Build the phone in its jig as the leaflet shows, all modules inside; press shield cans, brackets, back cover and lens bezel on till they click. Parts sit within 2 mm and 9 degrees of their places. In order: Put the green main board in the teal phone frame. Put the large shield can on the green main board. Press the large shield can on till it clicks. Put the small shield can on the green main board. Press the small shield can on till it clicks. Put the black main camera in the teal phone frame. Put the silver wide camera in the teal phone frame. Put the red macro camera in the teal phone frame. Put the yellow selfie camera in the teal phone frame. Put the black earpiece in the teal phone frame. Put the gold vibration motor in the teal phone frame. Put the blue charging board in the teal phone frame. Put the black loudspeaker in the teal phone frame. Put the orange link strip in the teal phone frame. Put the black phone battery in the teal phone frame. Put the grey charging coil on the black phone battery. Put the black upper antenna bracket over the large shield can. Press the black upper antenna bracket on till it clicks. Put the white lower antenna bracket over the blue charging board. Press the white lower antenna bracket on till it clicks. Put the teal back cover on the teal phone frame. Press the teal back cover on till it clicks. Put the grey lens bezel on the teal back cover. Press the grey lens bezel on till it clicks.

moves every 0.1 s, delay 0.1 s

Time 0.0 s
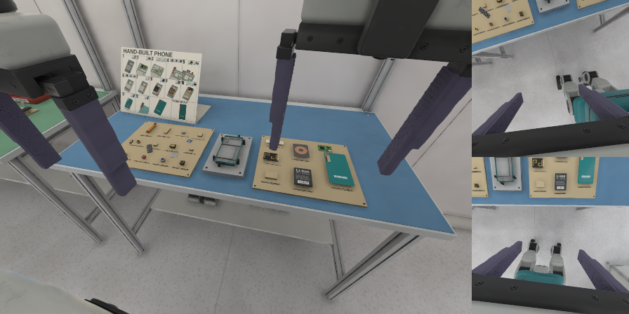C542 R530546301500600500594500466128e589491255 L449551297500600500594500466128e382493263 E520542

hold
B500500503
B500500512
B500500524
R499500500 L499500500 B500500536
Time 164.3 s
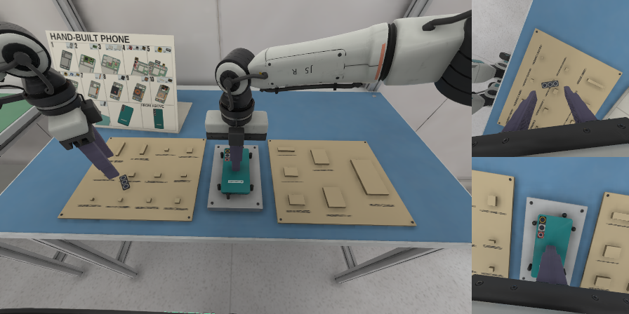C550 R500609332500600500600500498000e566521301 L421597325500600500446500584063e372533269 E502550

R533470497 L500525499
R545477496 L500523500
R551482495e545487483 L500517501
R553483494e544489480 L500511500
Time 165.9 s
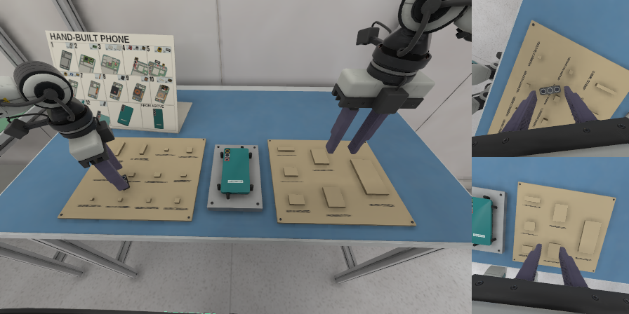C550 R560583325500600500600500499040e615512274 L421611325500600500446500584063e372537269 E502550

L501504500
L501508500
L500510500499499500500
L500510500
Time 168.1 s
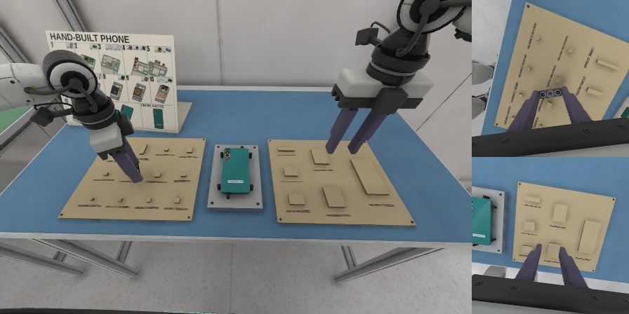C550 R560583325500600500600500499040e614512274 L432608328500600500455500589052e378535277 E502550

L552496514500512500500
L552497514500511499500e537496531
L552497514501511499500
L552496514501512499500
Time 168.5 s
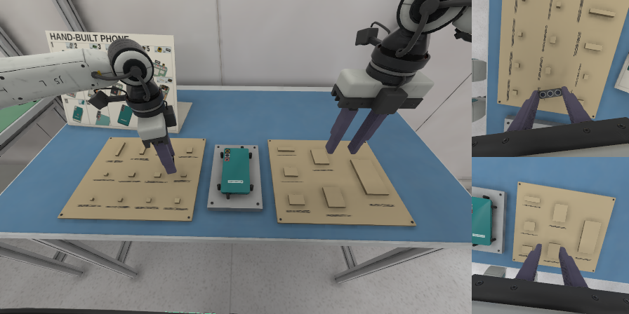C550 R560584325500600500600500499040e614512274 L458606335500600499473501596052e393534292 E502550

L552497513501512500500
L551497513501511500500
L549497513501511499500
L542499512500510499500
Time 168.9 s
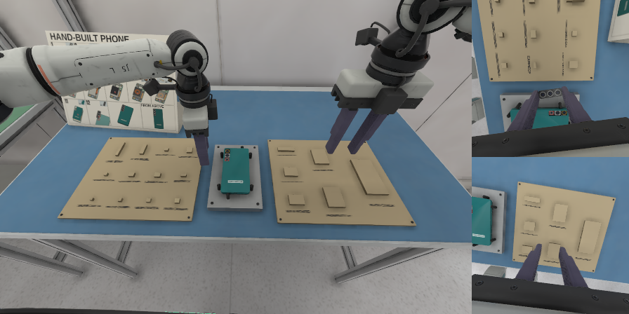C550 R560584325500600500600500499040e614512274 L481604341499600499491500600052e413534303 E502550

L533501509501508500500
L521504506501505500500
R500500500 L510506503501503499500
hold
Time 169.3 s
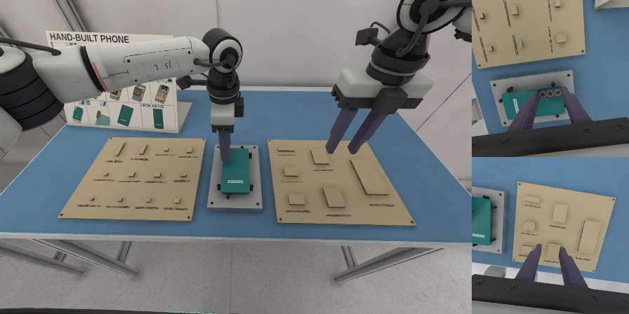C550 R560584325500600500600500499040e614512274 L493605344499600500501500600052e428535307 E502550

hold
hold
hold
L500503501
L500505501
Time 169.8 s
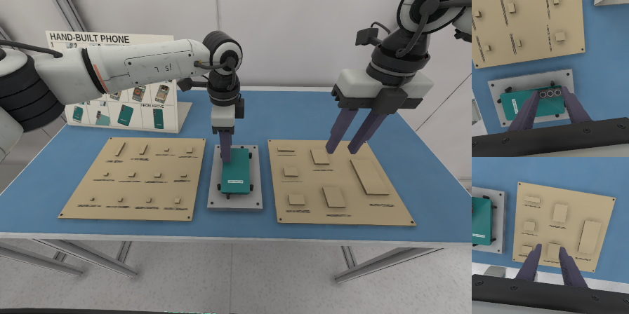C550 R560584326500600500600500499040e614512274 L493606344500600500502500600052e428535307 E502550

L500506500
L500505500
L500503500
L500502500500500500510
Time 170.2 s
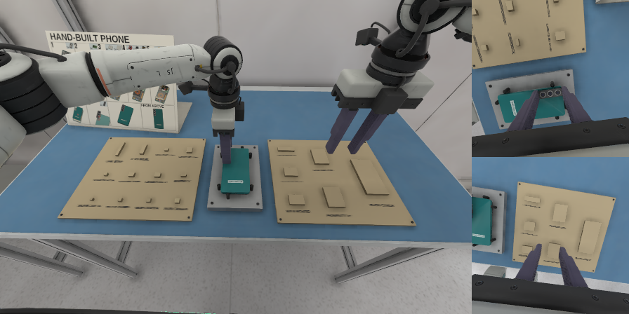C550 R560584326500600500600500498040e615512274 L494608344500600500502500600052e429536307 E502550

L500501500500500500506
hold
hold
hold
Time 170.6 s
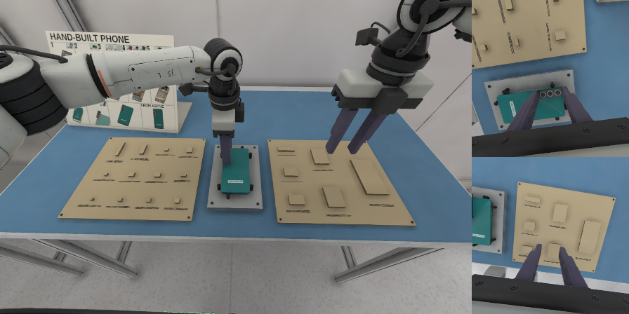C550 R560584326500600500600500499040e615512274 L494609344500600500502500600062e429537307 E502550

hold
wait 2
L500497500
L500495500500500500460
L500496500500500500460
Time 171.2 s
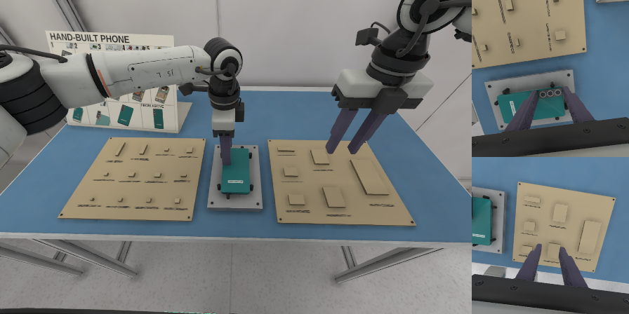C550 R560584326500600500600500499040e615512274 L494608344500600500502500600058e429536307 E502550

L500499500500500500460
hold
L500500500500500500460
L500500500500500500465
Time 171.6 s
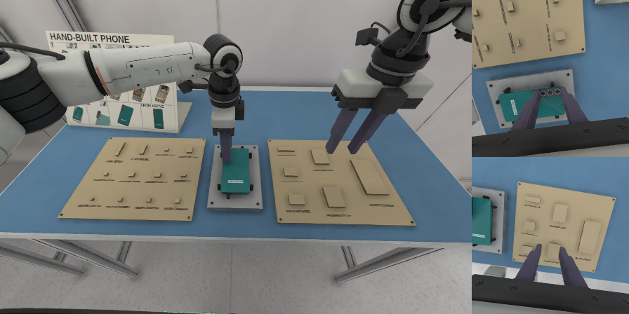C550 R560584326500600500600500499040e615512274 L494607344500600500502500600035e429536307 E502550

hold
hold
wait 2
L501500500
L502500500
